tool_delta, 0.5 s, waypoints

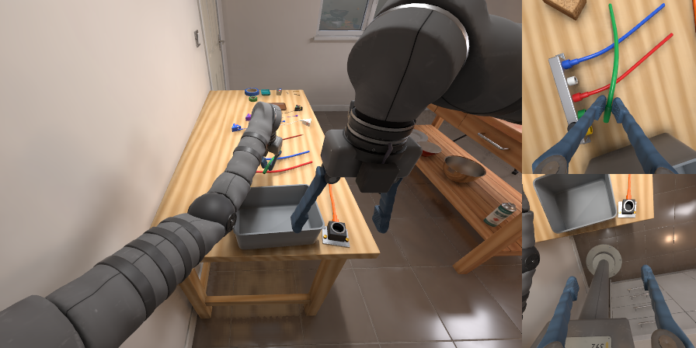R 129 291 210, 0 100 0, 100 0 0, 124. L 27 527 651, 5 96 29, 90 8 -42, 12. Camera 614, 0 66 75, 100 0 0

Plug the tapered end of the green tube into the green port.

R500500500 L487497505490501580488
